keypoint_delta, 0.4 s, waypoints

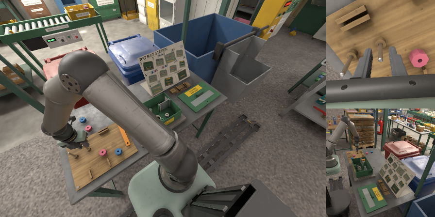R -432 657 232, 0 100 0, 96 0 27, 28. Base. Camera 722, 0 80 59, 100 0 0

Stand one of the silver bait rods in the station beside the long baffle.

R500503500527500507474500492 B500500500
